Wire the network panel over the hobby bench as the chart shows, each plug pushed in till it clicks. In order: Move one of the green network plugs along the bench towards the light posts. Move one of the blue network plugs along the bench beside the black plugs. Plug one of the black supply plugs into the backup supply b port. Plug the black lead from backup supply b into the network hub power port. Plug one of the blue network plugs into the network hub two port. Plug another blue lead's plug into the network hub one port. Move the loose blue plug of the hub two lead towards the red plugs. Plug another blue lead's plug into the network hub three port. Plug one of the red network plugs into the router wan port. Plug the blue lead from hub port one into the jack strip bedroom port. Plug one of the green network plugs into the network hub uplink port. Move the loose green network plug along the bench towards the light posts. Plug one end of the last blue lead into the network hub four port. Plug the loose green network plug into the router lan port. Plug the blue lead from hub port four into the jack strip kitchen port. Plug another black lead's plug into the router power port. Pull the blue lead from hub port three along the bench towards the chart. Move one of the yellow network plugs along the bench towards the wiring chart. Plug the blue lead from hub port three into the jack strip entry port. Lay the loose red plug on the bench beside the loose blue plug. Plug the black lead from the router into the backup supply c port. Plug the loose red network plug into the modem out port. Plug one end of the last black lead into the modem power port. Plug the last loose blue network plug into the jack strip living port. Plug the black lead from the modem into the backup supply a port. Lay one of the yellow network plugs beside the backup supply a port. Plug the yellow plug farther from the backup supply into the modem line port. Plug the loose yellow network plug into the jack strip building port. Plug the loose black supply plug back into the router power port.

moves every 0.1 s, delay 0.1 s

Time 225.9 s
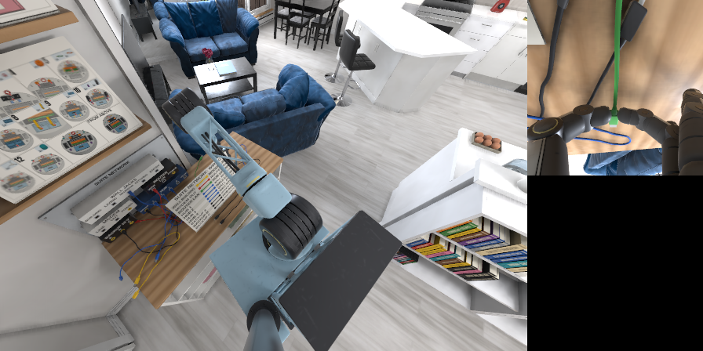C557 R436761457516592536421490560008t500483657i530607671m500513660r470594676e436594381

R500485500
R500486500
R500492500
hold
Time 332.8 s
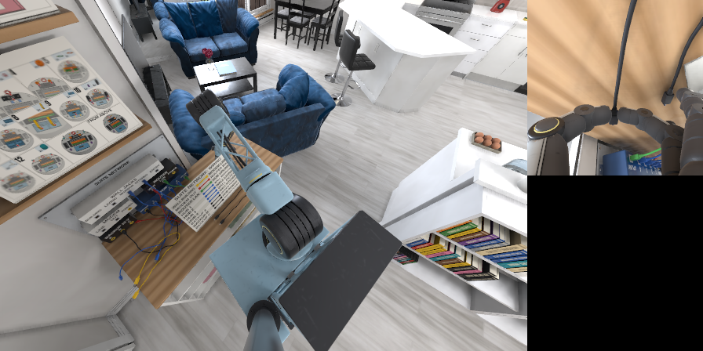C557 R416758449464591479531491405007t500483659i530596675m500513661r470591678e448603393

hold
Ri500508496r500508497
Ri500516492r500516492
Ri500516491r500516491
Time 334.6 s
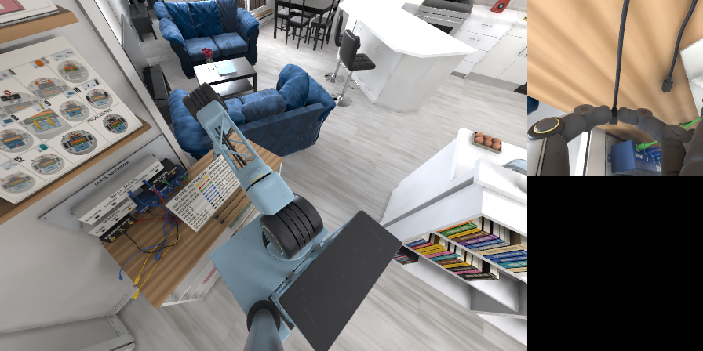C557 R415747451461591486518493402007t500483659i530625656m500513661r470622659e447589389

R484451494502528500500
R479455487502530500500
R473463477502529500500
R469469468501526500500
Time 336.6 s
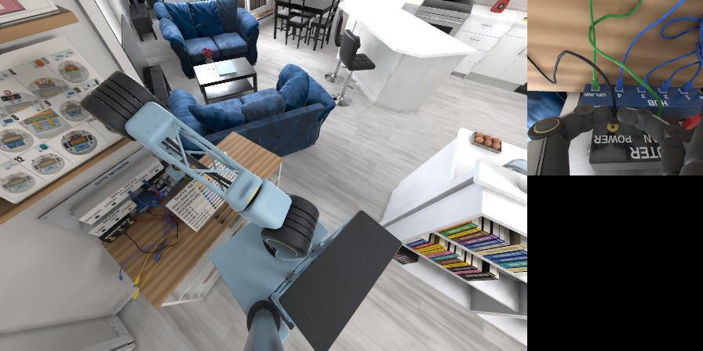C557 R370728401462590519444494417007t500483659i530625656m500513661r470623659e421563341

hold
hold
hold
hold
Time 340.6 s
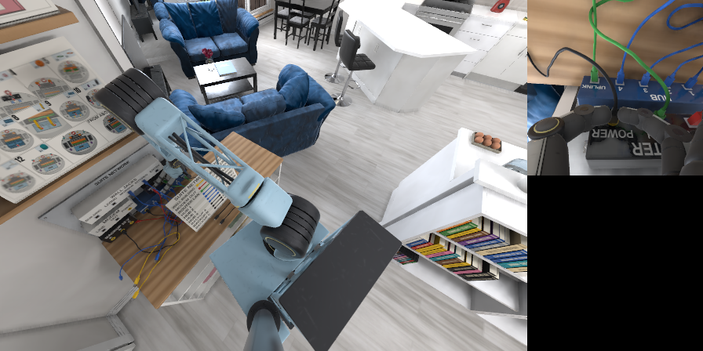C557 R364728405461590519447495415007t500483659i530626656m500513661r470625657e423564347

R504495499t500500499m500499500r500501500
R507489500500499499500t500499500m500501500
R515480506499499499500
R524473513499499499500t500497500m500504499r500499501e528474515
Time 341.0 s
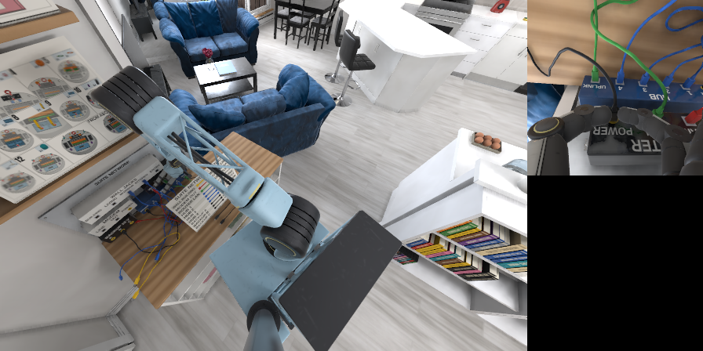C557 R366726404462590519448495415007t500483658i530626656m500513662r470626656e425561347

R533468522499500499500t500495500i500499501m500506499e530472513
R536464527t500497500m500504499e528472507
R533455526499500500500
R525446516499499501500
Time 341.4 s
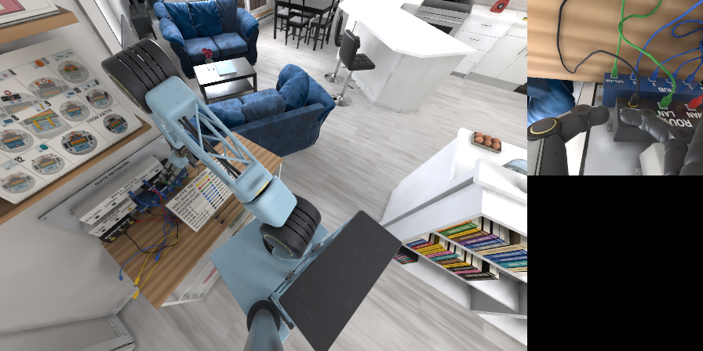C557 R379712413462591518448495415016t500479658i530626656m500518661r470624657e437550352

R513443495499497502500
R500445472500495502500
R490453456500492502500
R484463446499489501500
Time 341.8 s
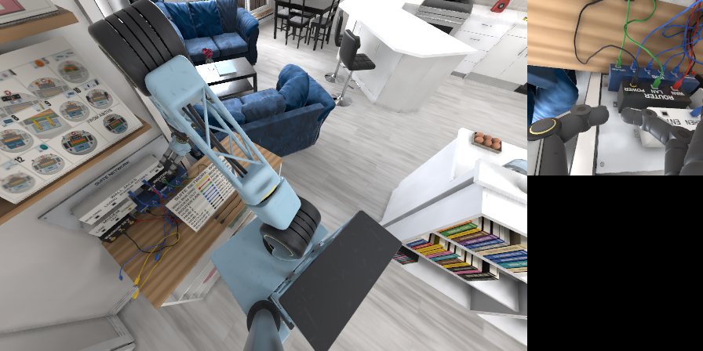C557 R385689411459590515452493413016t500479658i530625656m500518660r470625657e448533342

R482474440498487500500
R480481437498486500500
R479488436499484499500
R478494436498483498500
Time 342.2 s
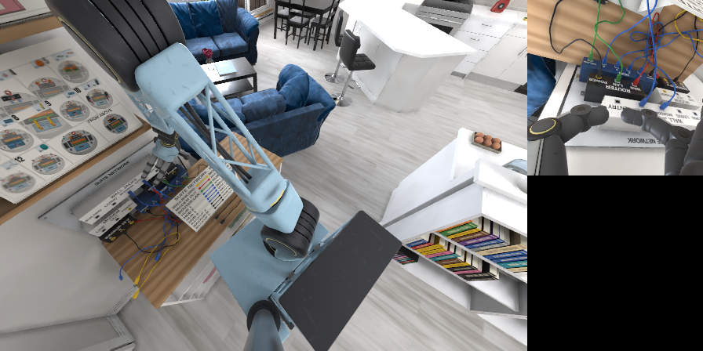C557 R377675383456589505471491405016t500479658i530625656m500518660r470625657e454522325

R476499436498483498500
R476503437499482498500
R476507438499481498500
R475510439499481498500e485508487
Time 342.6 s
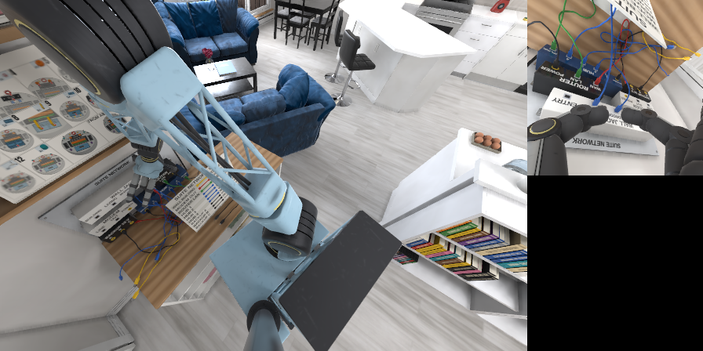C557 R367676356459591493497491400016t500479658i530625656m500518660r470625657e449522315

R473515441500481498500
R473519443500480498500
R472522444500480499500
R471526447501480499500
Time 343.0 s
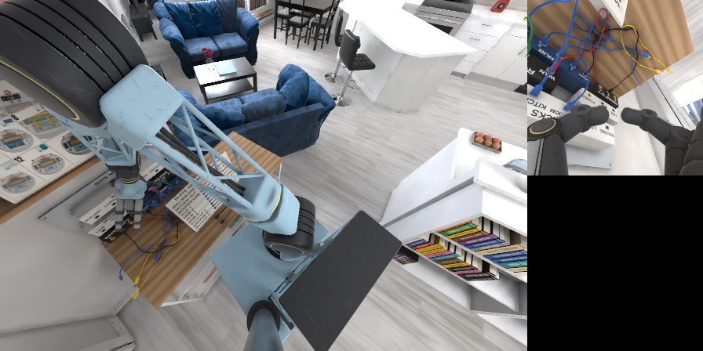C557 R355683330466592482526491404016t500479658i530625656m500518660r470625657e439528309

R470530451501480499500
R469534453501481499500
R469539457501482500500
R469543461501483501500e465542494
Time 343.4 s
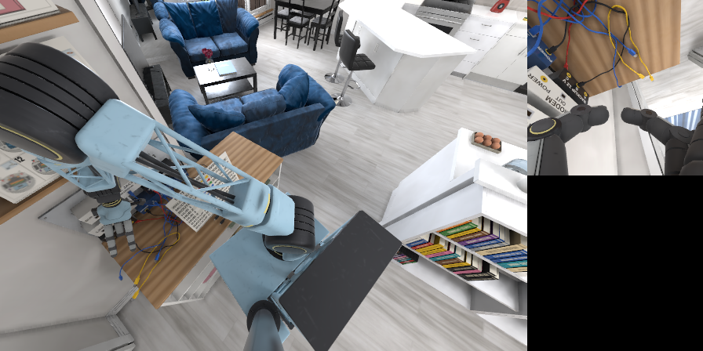C557 R342696308475593475553492416016t500479658i530625656m500518660r470625657e424542302

R469547466501484501500e465546496
R469550471501485501500e465551496
R471553477500486501500
R473555482500487501500
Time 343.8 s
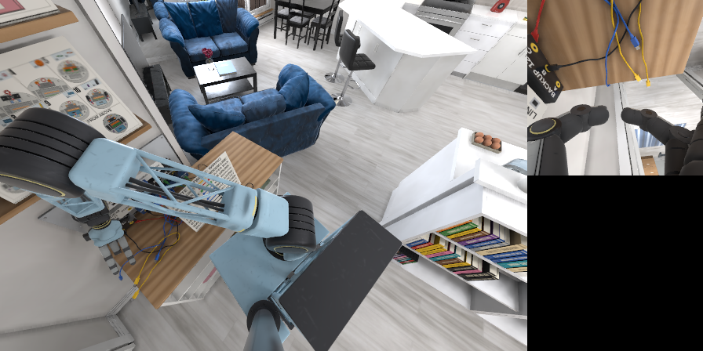C557 R328717294482594471572493431016t500479658i530625656m500518660r470625657e409564299

R477555488500489501500
R481553494501492502500
R486545499500494502500
R490535502500496501500e489537508
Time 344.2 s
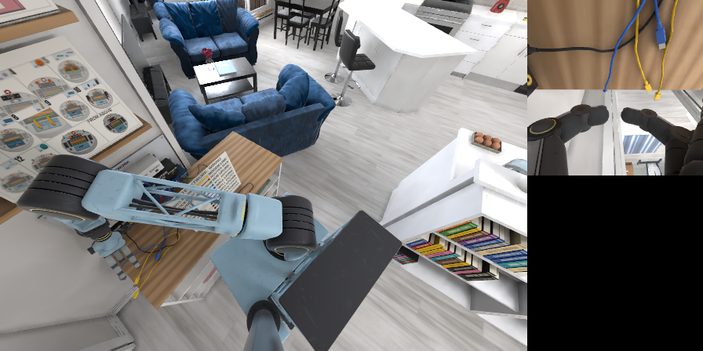C557 R319741289486594469582493443016t500479658i530625656m500518660r470625657e399588298

R493524504500498501500
R496515503
R499506501500500501500
R500501501
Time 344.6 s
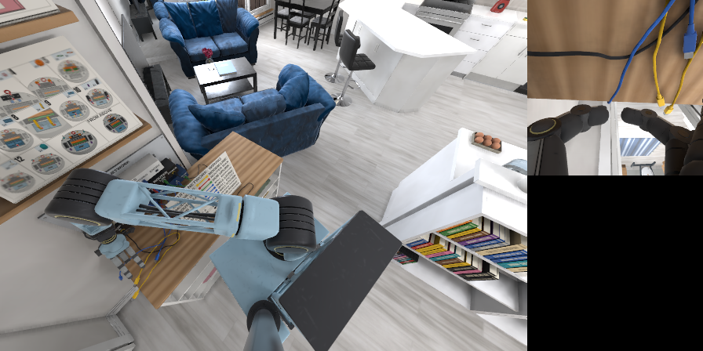C557 R317750289487594468584493446016t500479658i530625656m500518660r470625657e397595300

hold
hold
R499503497500504499500
R497508493501508498500t500498500m500502500
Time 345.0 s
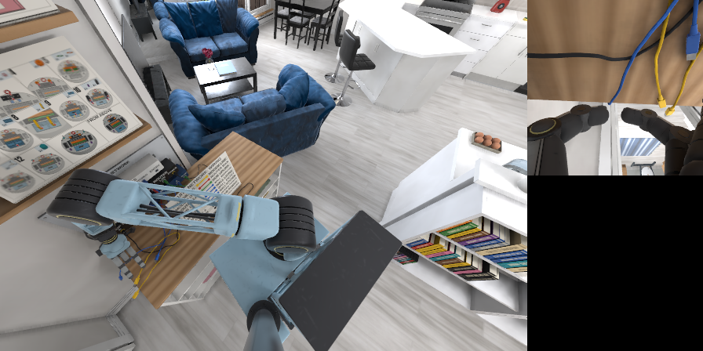C557 R316751290486594468584494446016t500479658i530625656m500518660r470625657e397596299

R496515490501512497500
R496520489501514497500
R497521491501512498500t500499500
R498520494501508499500
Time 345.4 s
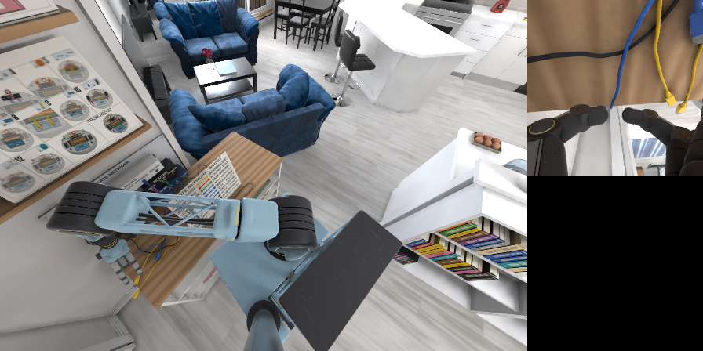C557 R315758285485595472572491432019t500478658i530625656m500520661r470625657e396603292

R499515497501504499500
R500509499
R500504500500501500500
hold
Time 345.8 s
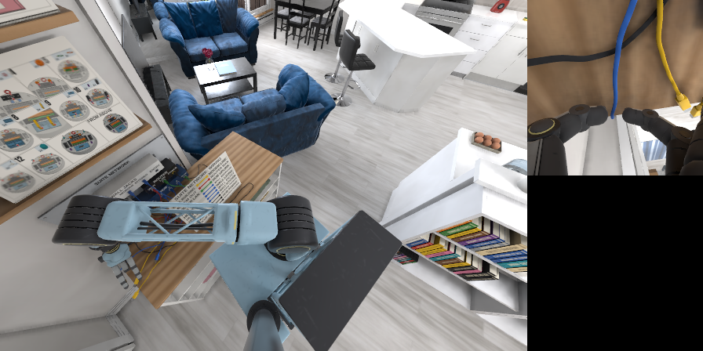C557 R314764284485595474568491427019t500478658i530625656m500520661r470625657e395607290

hold
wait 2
R501499500
hold
hold
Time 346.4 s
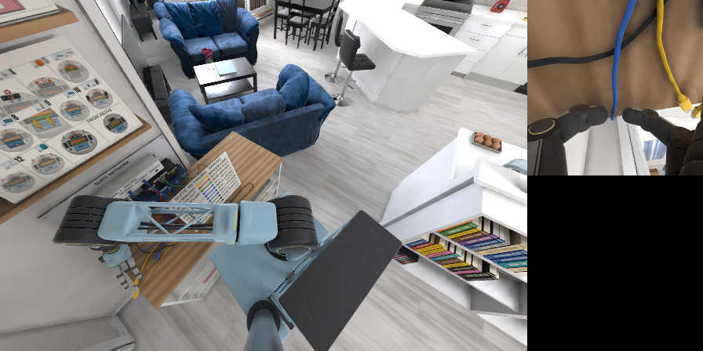C557 R314764284485595474568491427019t500478658i530625656m500520661r470625657e395607290

hold
Rt500504500m500496500
R501500500t500505500m500494500
Rt500505500
Rt500504500m500494500
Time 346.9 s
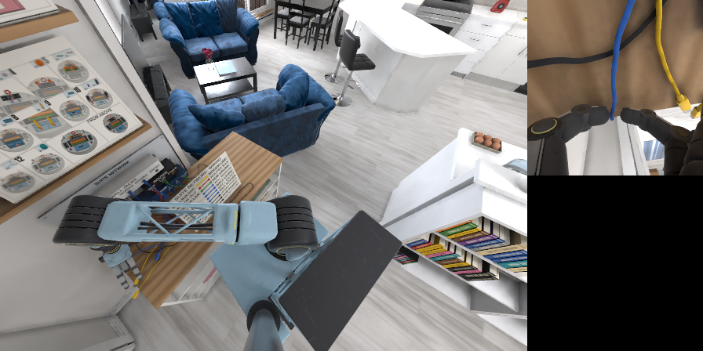C557 R314764284485595474568491427011t500481658i530625656m500516661r470625657e395607290

Rt500503500m500494500
Rt500503500m500494500
Rt500504500m500494500
Rt500504499m500494499
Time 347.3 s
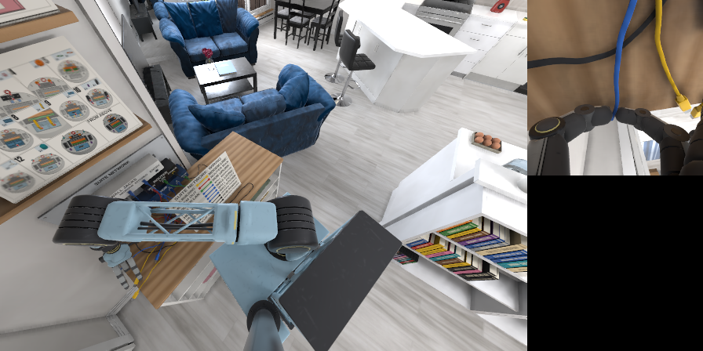C557 R314764284485595474568491427002t500484659i530625656m500510661r470625657e395607290

Rt500505499m500494499
Rt500501498m500497498
Rt500508495i500496504m500488492r500498502
Rt500514491i500493506m500478485r500495505
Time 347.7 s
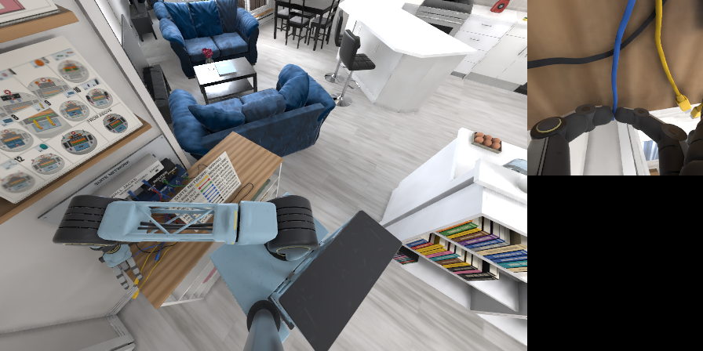C557 R314764284485595474568491427000t500485658i530625657m500508661r470624657e395607290

Rt500518488i500493506m500473480r500491508
Rt500517489i500492506r500491507
Ri500492506m500476483r500492506
R500499500i500492506r500492506
